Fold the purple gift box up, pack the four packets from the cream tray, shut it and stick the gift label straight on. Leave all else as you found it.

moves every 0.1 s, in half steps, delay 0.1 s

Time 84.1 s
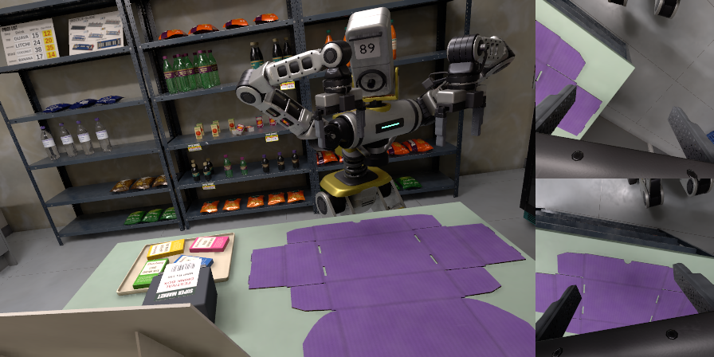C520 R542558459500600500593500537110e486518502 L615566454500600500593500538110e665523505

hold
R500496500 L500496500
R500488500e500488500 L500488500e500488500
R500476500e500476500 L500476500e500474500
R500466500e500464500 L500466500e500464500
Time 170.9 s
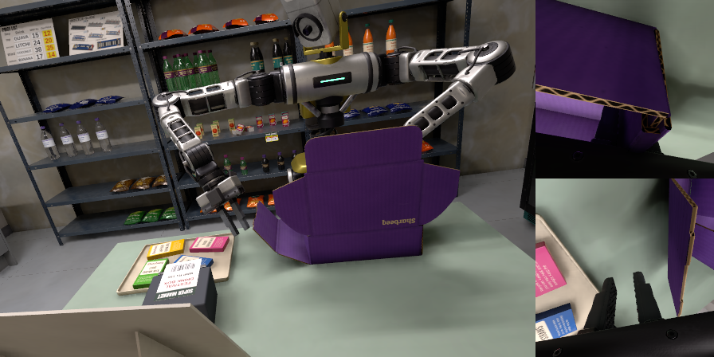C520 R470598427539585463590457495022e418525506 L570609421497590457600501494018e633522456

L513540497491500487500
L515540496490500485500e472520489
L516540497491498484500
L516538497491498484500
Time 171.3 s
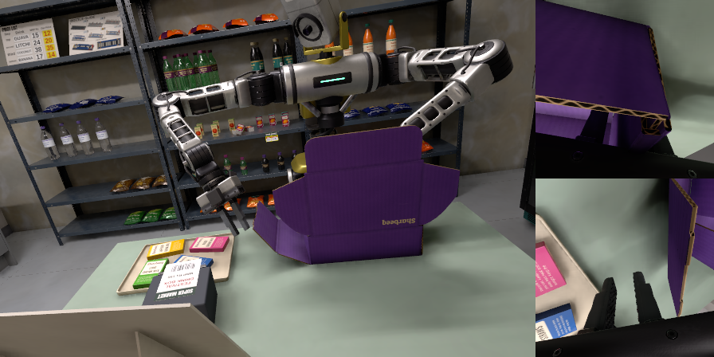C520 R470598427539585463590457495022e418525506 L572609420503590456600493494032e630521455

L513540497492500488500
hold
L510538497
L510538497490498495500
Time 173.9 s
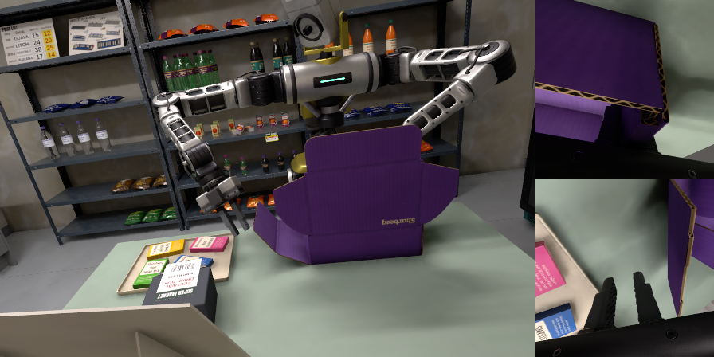C520 R470598426539585463590457495022e418525506 L571608420497588453600500495010e633522456

L506536500e492514496
L506540500e492518496
hold
L504526499
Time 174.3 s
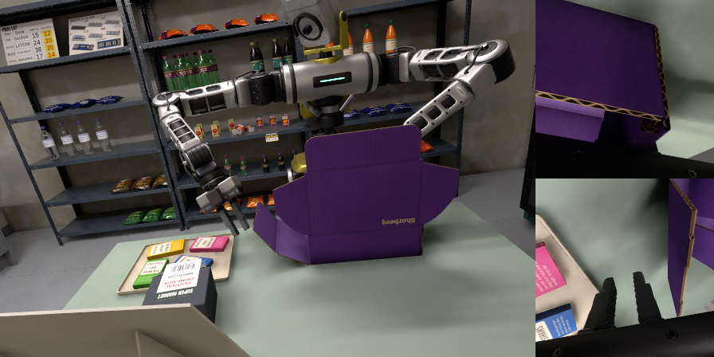C520 R470598427539585463590457495022e418525506 L571609420497589454600500495010e632522456

L504514499
L503510497
hold
hold
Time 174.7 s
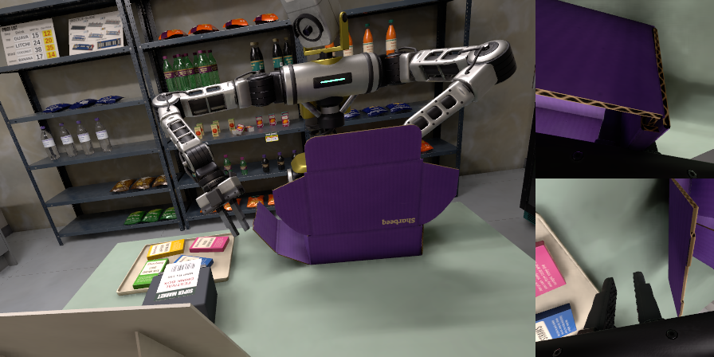C520 R470598426539585463590457495022e418525506 L571609421497589455600500495009e632522456

hold
R520486499500498500540
R541470496500498500540
R556458495500500506540
R561454495500500513500e508488459
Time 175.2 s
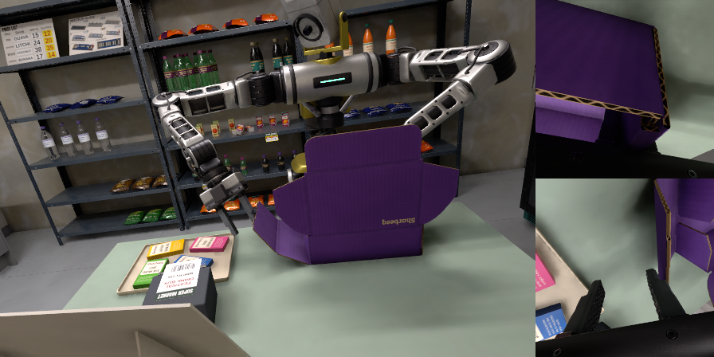C520 R475594426539585464590457496062e418525505 L571609421497589455600500495009e632522456

R571456497501500517500e518484440
R581464497501500520500e529480423
R585476496501500523500
R587488494501500523500
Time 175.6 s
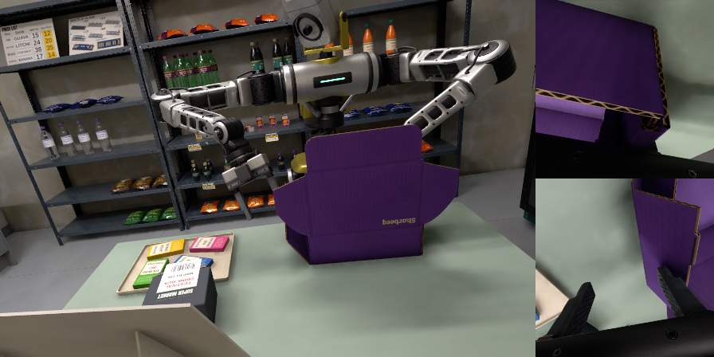C520 R490585425529589464595468496075e422521492 L571609421497589455600500495009e632522456

R587502494501500523500
R580514495501500523500
R560532496497500524500e578496418
R540546498491500523500
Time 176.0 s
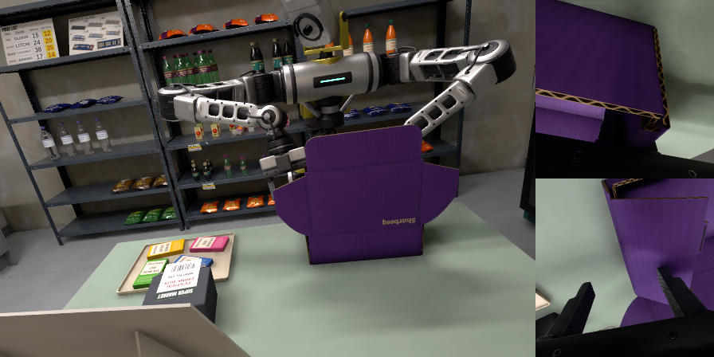C520 R508584424512593465599486495075e436519470 L571609421497589455600500495009e632522456

R523550496489500518500
R510550497491500511500
R496554495492500506500
R490556495493500504500
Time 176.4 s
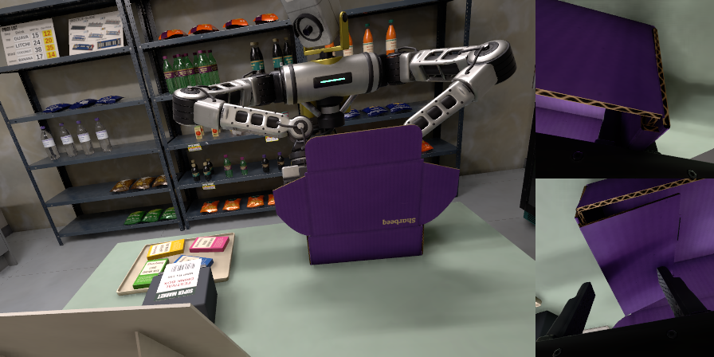C520 R514594424499591458600499495075e447522460 L571609421498589455600500495009e632522456

R485552497493500501500
R480544498e491520508
R484526500e494506505
R494510500
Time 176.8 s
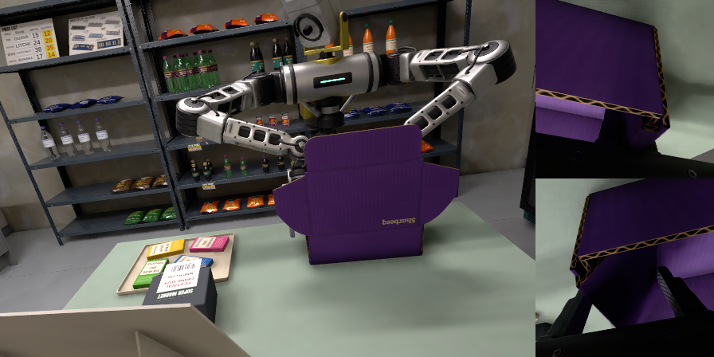C520 R511605423498588453600500495076e447528460 L571609420497589455600500495009e632522456

R500502500500500500500
hold
R499500498500500500460
R499500498500500500460
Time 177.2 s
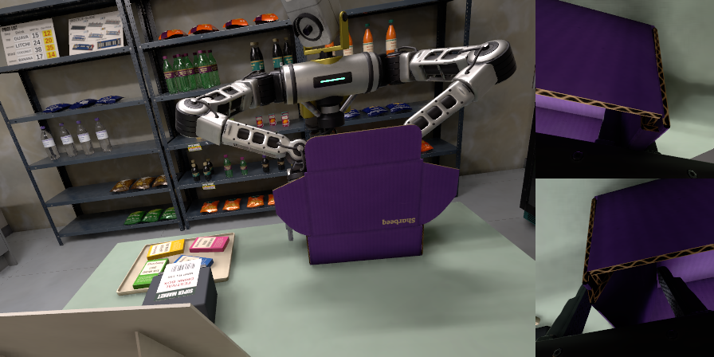C520 R511606423498588453600500495076e447528461 L571609420497589455600500495009e632522456

R499500498498500501460
R495500497500502503464
hold
hold
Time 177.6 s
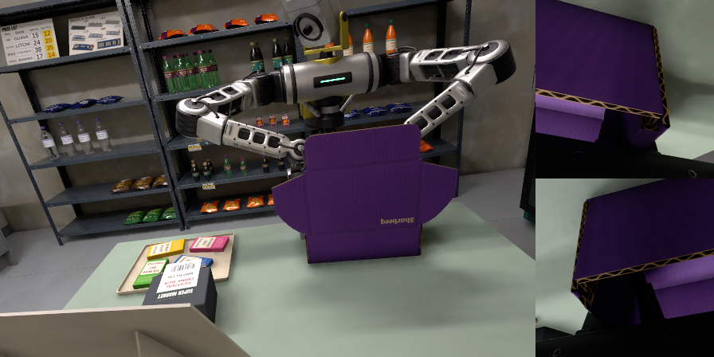C520 R511606423498588453600500495017e447528461 L570609420497589455600501495009e632522456

R500500500
R500506500
R500512500
R500514500
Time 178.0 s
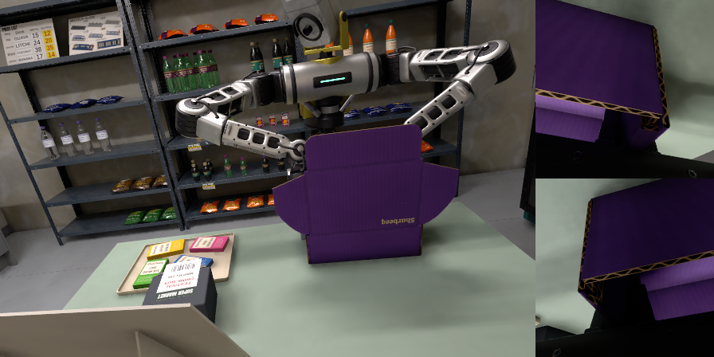C520 R511607423498588453600500495013e447529461 L570609420497589455600501495009e632522456

R498516501
R498522501
R497526500
R497530500
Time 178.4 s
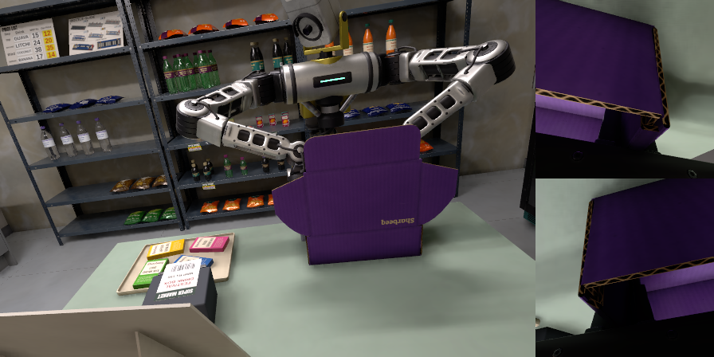C520 R510607423498588452600500495012e447529461 L570609420497589455600500495009e632522456

R497536500
R497540500
R497542500
R496542498
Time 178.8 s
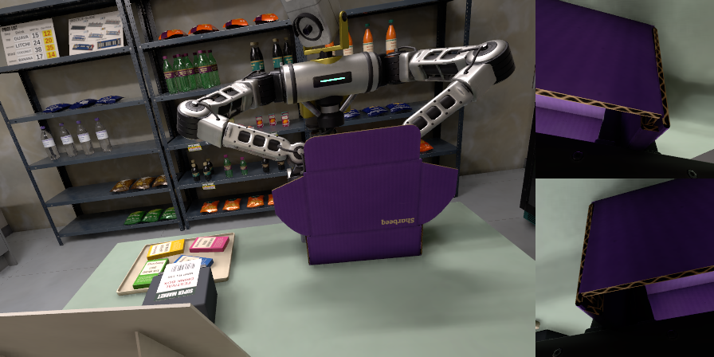C520 R511608423498589454600500495012e447530461 L570609421497589455600500495009e632522455

hold
hold
R497526497
R499512498
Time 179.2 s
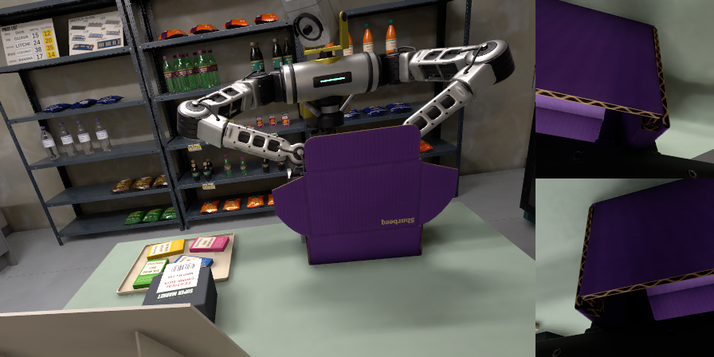C520 R511609423498589454600500495012e447530461 L570609421498589455600500495009e632522455

R500502497e503496497
R500494497
R502492496
hold
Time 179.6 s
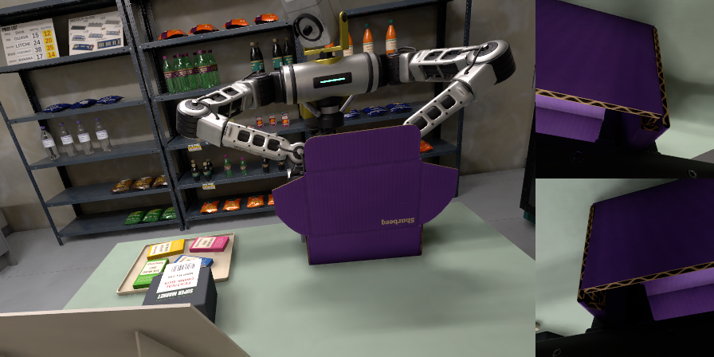C520 R510608424498589455600500495010e447529460 L570609421498589455600500495009e632522456

R503498497
hold
hold
R502506499
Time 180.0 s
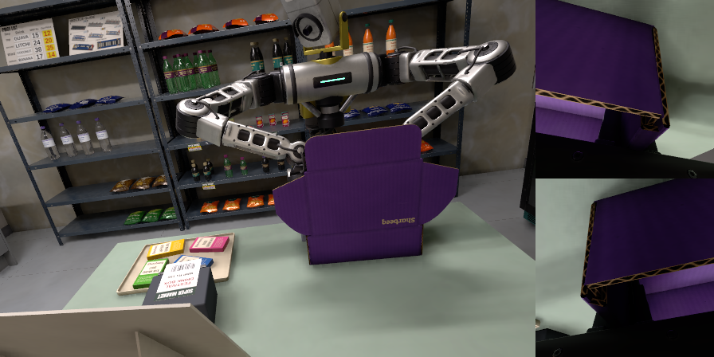C520 R510608423498589454600500495010e447529460 L570609421497589455600500495009e632522456

R502514499
R499518498
R499522498
R497526500
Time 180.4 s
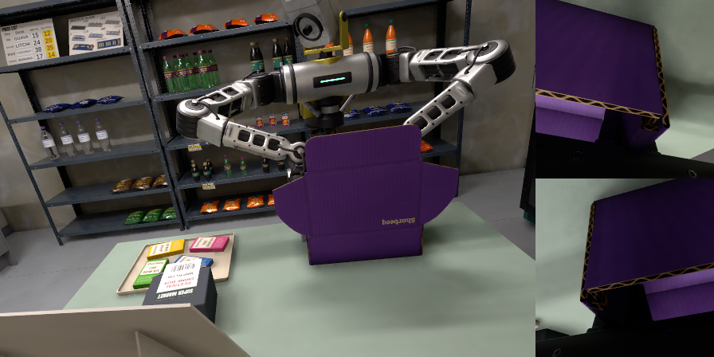C520 R510608423498588453600500495010e447529460 L570609421498589455600500495009e632522456

R497530500
R496534498
R494538500
R494538500
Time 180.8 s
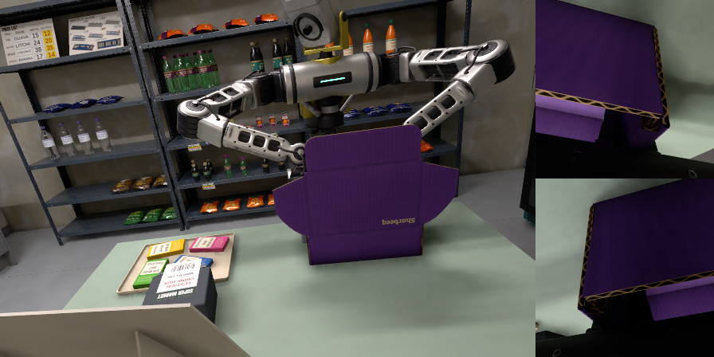C520 R511609423498589454600500495011e448530460 L570609421498589455600500495009e632522456

R494538500
hold
hold
hold
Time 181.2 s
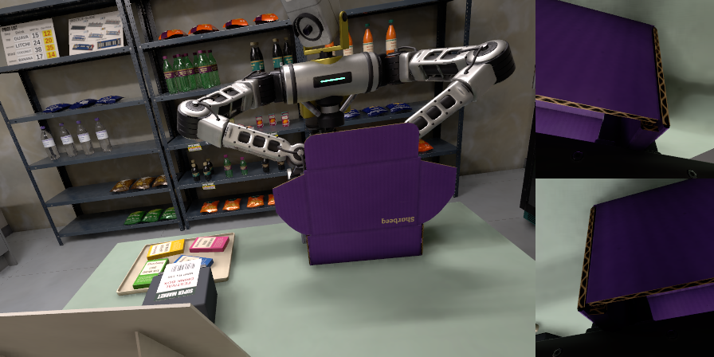C520 R511609423498589455600500495011e448530460 L570609421498589455600500495009e632522456

hold
hold
R495536497
L500502497500500500500
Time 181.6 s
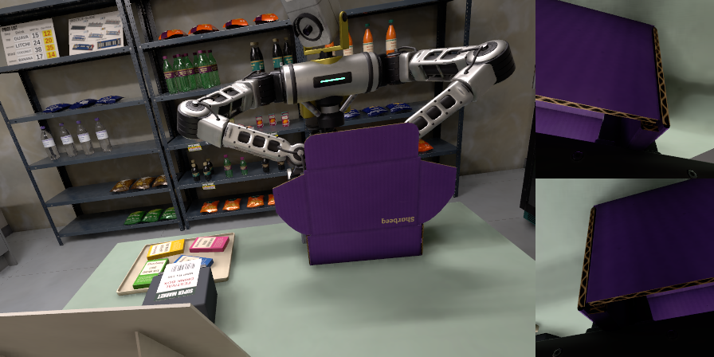C520 R511609423498589455600500495011e448530460 L570609421498589455600500495009e632522456

hold
hold
hold
R495530497494500500497 L500502494497500500535
R495524497 L500500494
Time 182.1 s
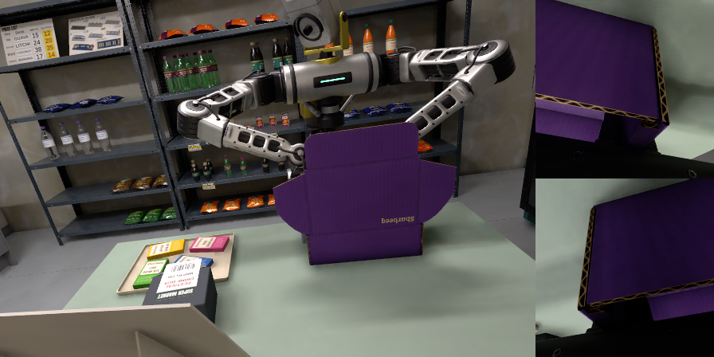C520 R511609423498589455600500495011e448530460 L570609421498590456600500496009e632522456

R497516497 L503492503494502500500
R497510497 L503476513494502500500
L501440523498500501500
R499510496 L502410527503502500500e521438516
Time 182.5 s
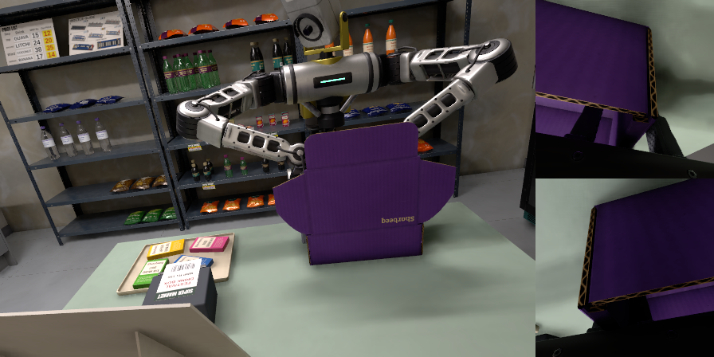C520 R511609424498590456600499495010e447530461 L571606422498589454600500495044e634521456

L508404522503516500500e535430528
R498510494 L516416513501532502500e556442544
R500510487494500502500 L521440503498544504500e567464554
R502508475494498502500 L523460493497550505500e562480555
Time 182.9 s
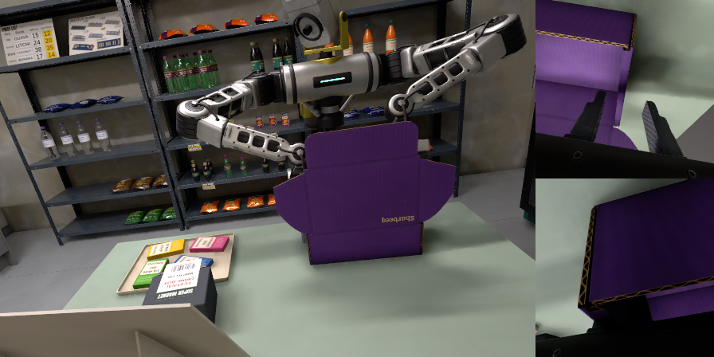C520 R511609424498590455600499495010e447530461 L573586427491589456599501483044e642507463

R508508454493498501500 L525474489497552505500e557488554
R509506440493498501500 L525476489495554504500
R511506438494498500500 L525476489495554504500
R509506443494498500500 L524478488495552504500
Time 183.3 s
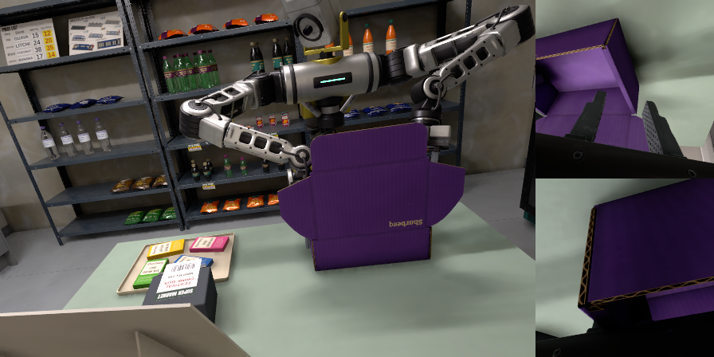C520 R513609416499589455600500497010e450529458 L578579426471587460584504446044e655504475

R506506458 L522480486495554504500
R504506473e512496492 L521480482495554504500
R501506486494500502500e510498494 L520480480497554505500
R498506491 L519482479497554505500
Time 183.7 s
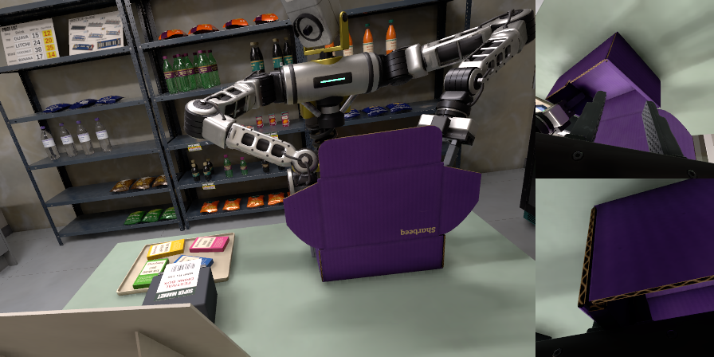C520 R515609408500589455600499499010e454529456 L583573422454585472557504418044e662507482

R496506495496500501500 L519484479495554504500
L516484479495554504500
L514484480497550505500
L513486484498542504500e481506474
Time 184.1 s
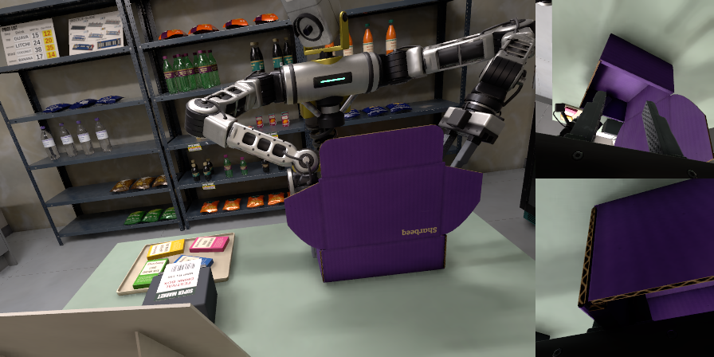C520 R515609407500589455600500499010e454529456 L588569418444582491520503402044e661512480

L509492489497530503500
L506496492497518500500
L505498496500508500500
L502500499500502500500
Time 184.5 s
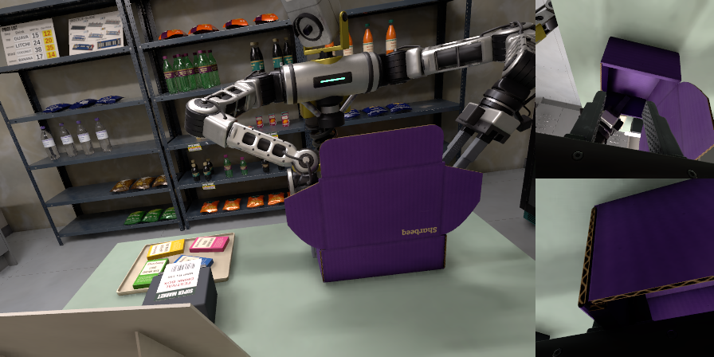C520 R515609407500589454600500499010e454529456 L590567415441581503497502400044e658514475

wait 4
L499502498
hold
L500502497
L500502497
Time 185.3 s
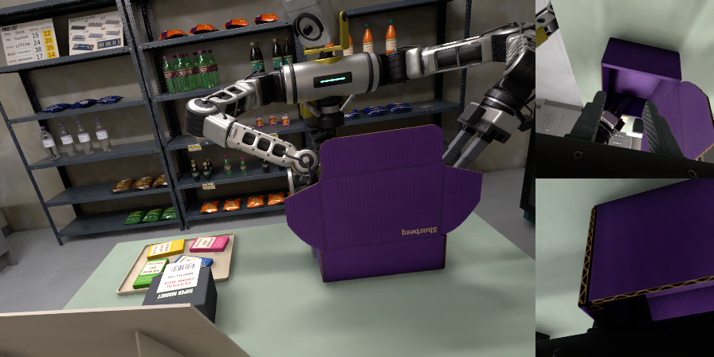C520 R515609407500589454600500499010e454529456 L590567415441581504495501400044e658514475

hold
hold
R500500500500500500500
hold
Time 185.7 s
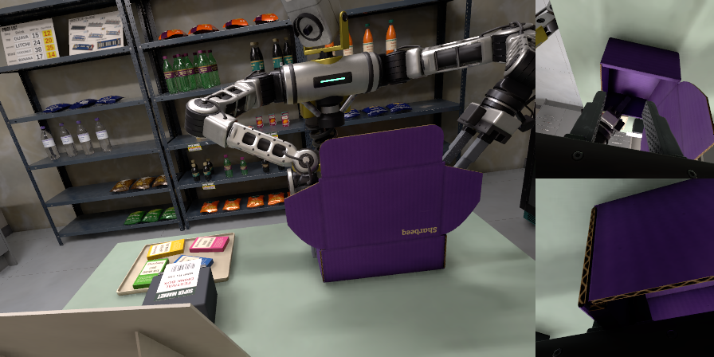C520 R515609407500589455600500499010e454529456 L590567415441581504495501400044e658514475

hold
hold
R499502498498500501540
R499502498498500501540
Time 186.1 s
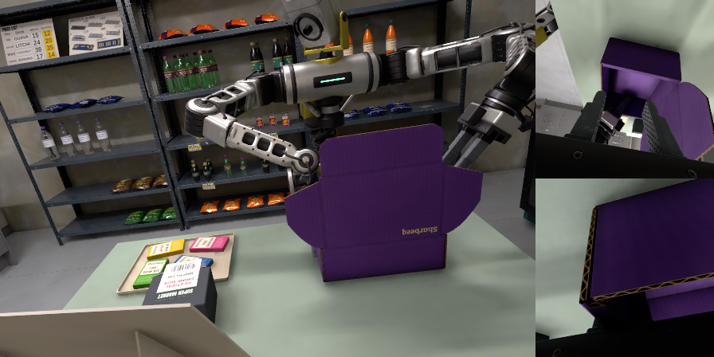C520 R515609407500589455600500499010e454529456 L590567415441581504495501400044e658514475

R500502500500500500540
R500504500500500500521
hold
hold
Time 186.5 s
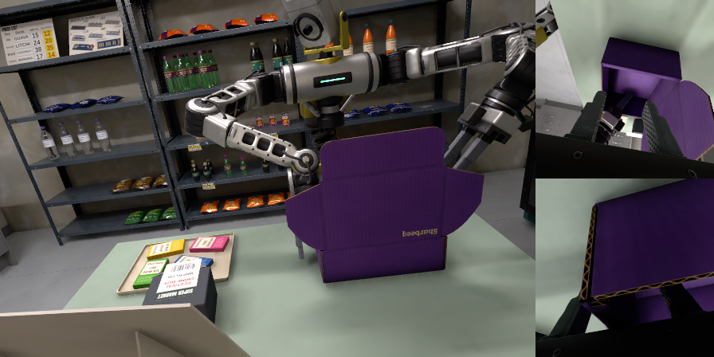C520 R515608407500589455600500499071e454529456 L590567415441581504495501400044e658514475

R498502501
R498492504496500501500
R496480511
R496446517502500499500
R498410523510498499500
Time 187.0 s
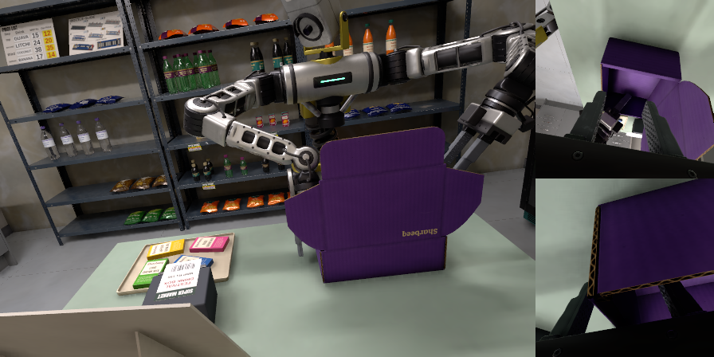C520 R515606408500589453600500499071e453528457 L590567415441581504495502400044e658514475

R482400528513488502500e465434524
R458412533514472504500
R432440534514458504500
R415474533510450502500
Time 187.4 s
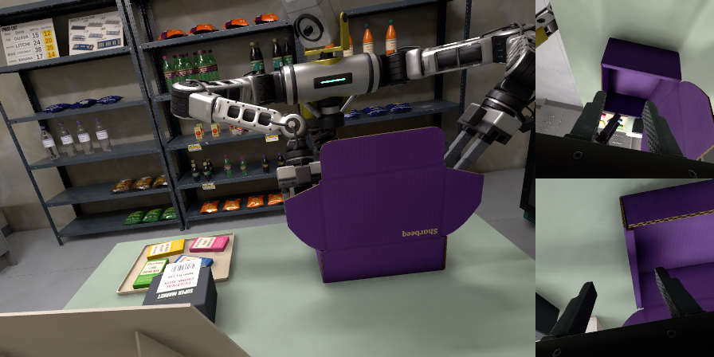C520 R510587414503592461600501510071e444516463 L590567415441581504495502400044e658514475

R407494532505446503500
R405500531504444505500
R405502531504444505500
R405502531504444505500
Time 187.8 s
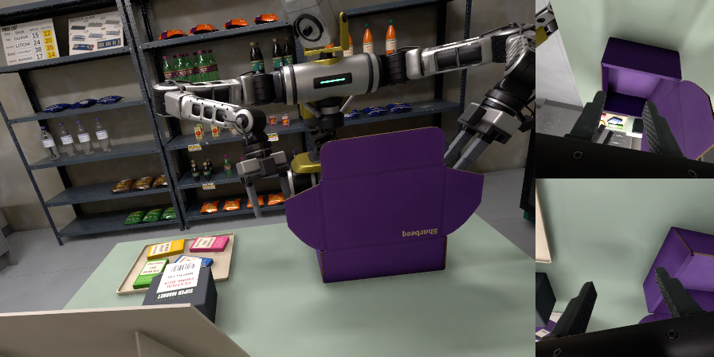C520 R490583422515594469588502548071e427517483 L590567415441581504495501400044e658514475

R404500532504444505500e470508576
R404500532504444505500
R404502532504444505500
R404504532504444505500
